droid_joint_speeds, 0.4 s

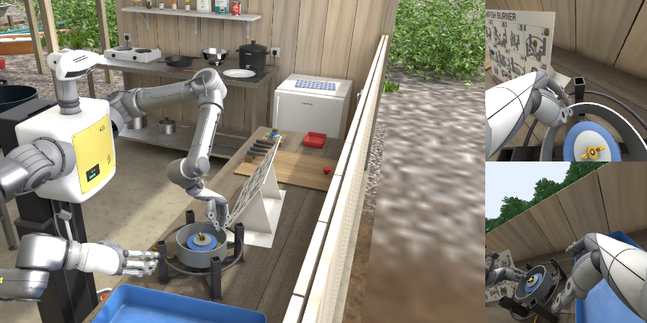R joints -36 75 26 122 -61 30 -156, 436 -356 251, 20 84 -50, 97 -24 0, 104, tips 9 -10 133, 25 113 135, 7 113 135, -11 113 131. L joints 109 26 -106 102 -109 71 -14, 571 -43 129, 22 -39 -90, -61 -77 18, 0, tips 18 -46 132, 24 -60 134, 2 -57 134, -12 -51 128. Torso joints 732. Base. Camera 875 -1103 933, -19 87 -45, 97 23 3

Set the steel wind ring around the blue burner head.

[0.00, 0.00, 0.00, 0.00, 0.00, 0.00, 0.00, 0.00, 0.000, 0.000, 0.000, 0.000, 0.000, 0.000, 0.000, 0.000, 0.000, 0.000, 0.000, 0.000, 0.00, 0.01, 0.00, 0.00, 0.00, -0.01, -0.01, 1.00, 0.000, 0.000, 0.000, 0.000, 0.007, -0.006, 0.001, -0.004, 0.002, 0.000, 0.000, 0.000, 0.000, 0.000, 0.000, 0.000]
